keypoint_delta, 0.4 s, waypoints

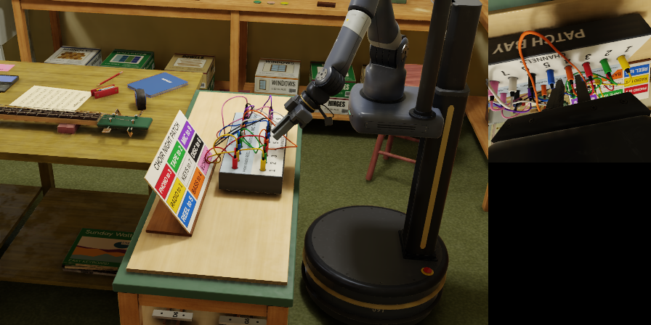R 120 868 1708, -66 75 -5, 8 0 -100, 24. Base. Camera 998, 1 49 87, 100 -2 0

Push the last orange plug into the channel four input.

R572386501499500501499500501 B500500500
